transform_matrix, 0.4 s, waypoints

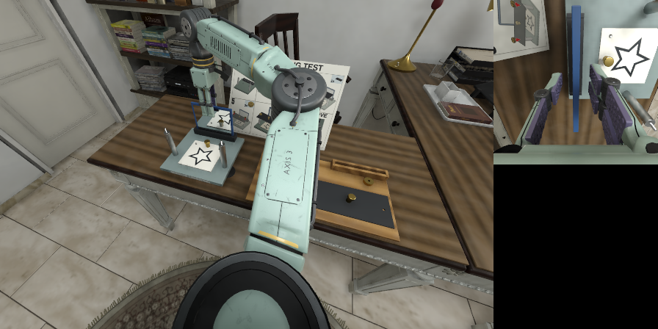R 821 167 149, -1 0 -100, -97 26 1, 38. Base. Camera 234 4 519, 66 4 -75, 6 -100 0
matrix: -0.256 -0.967 -0.006 0.821 -0.967 0.256 -0.002 0.167 0.004 0.006 -1.000 0.149; gripper: 0.038
base: 0.000 0.000 0.000

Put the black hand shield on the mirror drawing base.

matrix: -0.223 -0.975 -0.007 0.818 -0.975 0.223 -0.002 0.161 0.004 0.006 -1.000 0.186; gripper: 0.051
